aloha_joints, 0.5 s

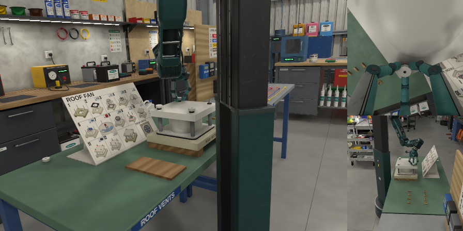R joints 89 31 79 -43 -111 -96, 17 -452 990, 0 0 -100, 99 -16 0, 23, tips 0 -19 152, 16 9 151, -18 11 151. Torso joints 805. Base. Camera 190 777 1233, -11 -96 -26, -99 13 -6
[1.557, 0.536, 1.384, -0.748, -1.945, -1.674, 0.15, 0.000, -0.019, 0.152, 0.016, 0.009, 0.151, -0.018, 0.011, 0.151, 0.805, 0.000, 0.000, 0.000]

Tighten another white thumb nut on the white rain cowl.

[1.571, 0.430, 1.574, -0.635, -1.673, -2.140, 0.20, 0.000, -0.024, 0.152, 0.019, 0.011, 0.152, -0.023, 0.013, 0.152, 0.805, 0.000, 0.000, 0.000]
